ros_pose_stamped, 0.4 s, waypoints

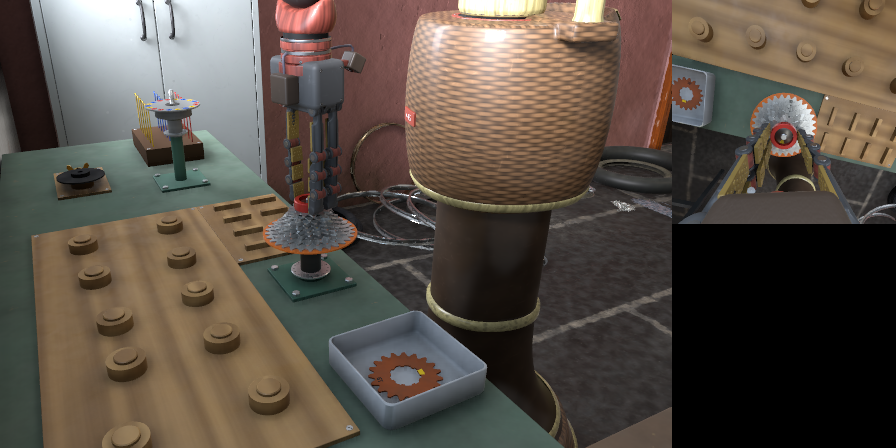R 452 345 133, 0 0 -100, 54 -84 0, 42. Camera 554 1088 421, -17 -90 -41, -98 18 0
pose: {position: {x: 0.4520, y: 0.3451, z: 0.1326}, orientation: {x: 0.959, y: 0.282, z: -0.003, w: 0.001}}
gripper: {position: 0.0416}

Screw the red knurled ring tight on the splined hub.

pose: {position: {x: 0.4517, y: 0.3463, z: 0.1330}, orientation: {x: 0.979, y: -0.206, z: 0.002, w: 0.002}}
gripper: {position: 0.0318}
